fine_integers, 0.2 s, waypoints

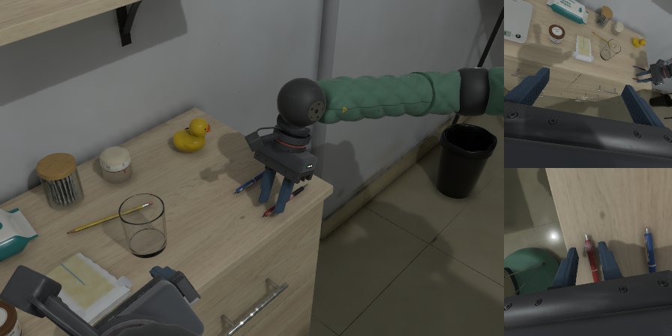R 696 233 29, 0 34 -94, 100 -1 0, 31. L 483 691 316, 75 -23 -61, -10 -96 25, 110. Camera 189 802 721, 55 -56 -62, -71 -70 0
69569,23333,2938,-20420,-20229,-3590,3130,48317,69121,31551,26035,229,12153,11000

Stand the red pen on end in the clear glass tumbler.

69590,23356,2418,-20409,-20235,-3584,3130,48319,69114,31552,26037,220,12169,11000
